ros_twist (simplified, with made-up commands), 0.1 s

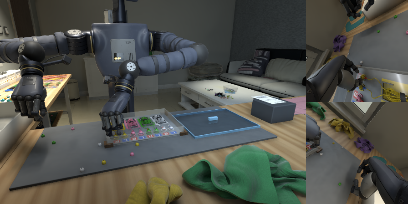R 504 -322 104, 0 0 -100, 100 0 0, 11, tips 17 29 106, 17 66 108, 6 43 74, -10 40 66, -21 39 60. L 534 -107 37, 10 9 -99, -65 76 0, 8, tips 15 -31 125, 15 -63 125, 6 -43 74, -10 -40 66, -21 -39 59. Base. Camera 1110 -147 324, -91 28 -30, 29 96 -2

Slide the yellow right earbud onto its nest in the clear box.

right_twist: {linear: {x: 0.000, y: 0.000, z: 0.000}, angular: {x: 0.00, y: 0.00, z: 0.00}}
right_gripper: {position: 0.011}
right_thumb: {thumb_x: 0.000, thumb_y: 0.000, thumb_z: 0.000}
right_index: {index_x: 0.000, index_y: 0.000, index_z: 0.000}
right_middle: {middle_x: 0.000, middle_y: 0.000, middle_z: 0.000}
right_ring: {ring_x: 0.000, ring_y: 0.000, ring_z: 0.000}
right_little: {little_x: 0.000, little_y: 0.000, little_z: 0.000}
left_twist: {linear: {x: -0.002, y: -0.005, z: 0.000}, angular: {x: 0.00, y: 0.00, z: 0.00}}
left_gripper: {position: 0.008}
left_thumb: {thumb_x: 0.000, thumb_y: 0.000, thumb_z: 0.000}
left_index: {index_x: 0.000, index_y: 0.000, index_z: 0.000}
left_middle: {middle_x: 0.000, middle_y: 0.000, middle_z: 0.000}
left_ring: {ring_x: 0.000, ring_y: 0.000, ring_z: 0.000}
left_little: {little_x: 0.000, little_y: 0.000, little_z: 0.000}
cmd_vel: {linear: {x: 0.000, y: 0.000}, angular: {z: 0.00}}
